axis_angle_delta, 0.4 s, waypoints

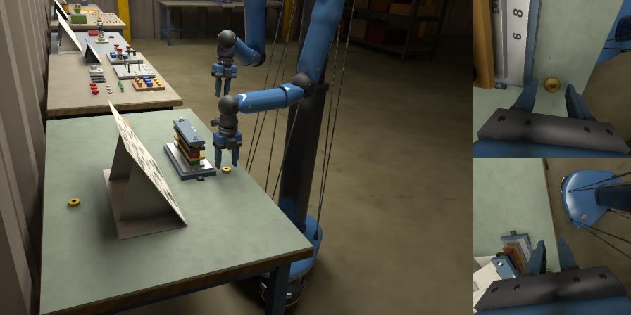R 293 -116 200, 11 5 -99, -97 24 -9, 26. L 463 156 36, 0 0 -100, -97 23 0, 55. Base. Camera 1240 1159 691, -57 -69 -44, -79 61 5

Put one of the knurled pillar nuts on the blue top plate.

right position: 0.0 0.0 0.0; rotation: -0.75 0.66 0.01 0.1
left position: 0.0 0.0 -1.9; rotation: -0.35 -0.92 -0.19 0.1; gripper: 4.6
base: 0.0 0.0 0.0
